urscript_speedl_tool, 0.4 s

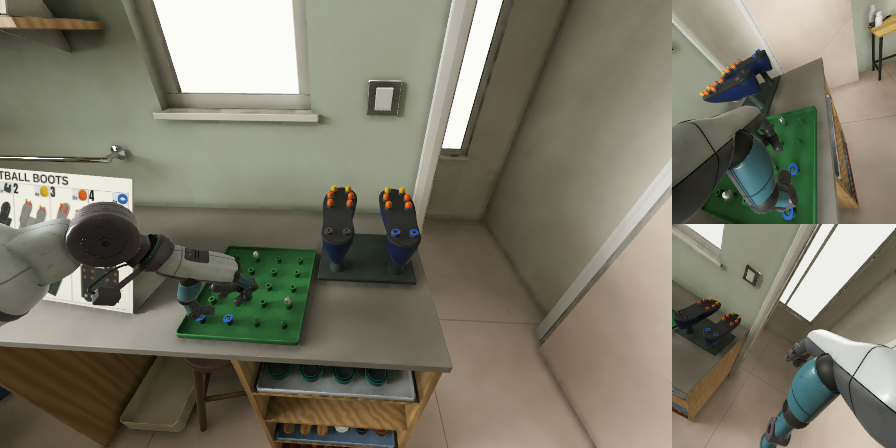R 449 44 202, 0 100 0, 5 0 100, 119, tips 21 -14 152, 30 130 154, 6 130 155. L -231 462 339, 0 100 0, -90 0 -43, 20, tips 24 -30 133, 25 -86 135, 9 -54 93. Base. Head 3 36. Camera 514, 0 59 81, 100 0 0

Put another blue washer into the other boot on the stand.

speedl(in_tool([0.000, 0.000, 0.000, 0.00, 0.00, 0.00]), a=5) # right
rq_move(0) # right
set_thumb([0.000, 0.000, 0.000]) # right
set_index([0.000, 0.000, 0.000]) # right
set_middle([0.000, 0.000, 0.000]) # right
speedl(in_tool([0.000, 0.001, 0.013, 0.00, 0.00, 0.00]), a=5) # left
rq_move(213) # left
set_thumb([0.000, 0.000, 0.000]) # left
set_index([0.000, 0.000, 0.000]) # left
set_middle([0.000, 0.000, 0.000]) # left
set_base([0.000, 0.000, 0.000])
set_head([0.00, 0.00])
